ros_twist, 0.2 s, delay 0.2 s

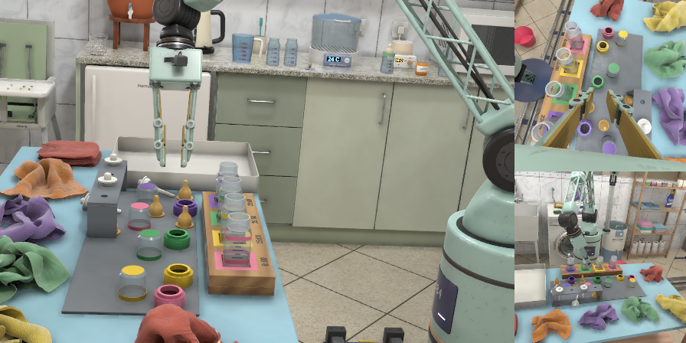R 759 -146 188, -3 43 -90, 100 4 -1, 34. Base. Camera 732 1453 683, -10 -95 -31, -99 8 8

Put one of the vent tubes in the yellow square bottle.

twist: {linear: {x: 0.214, y: -0.079, z: -0.025}, angular: {x: -0.66, y: -0.03, z: 0.01}}
gripper: {position: 0.034}
cmd_vel: {linear: {x: 0.000, y: 0.000}, angular: {z: 0.00}}
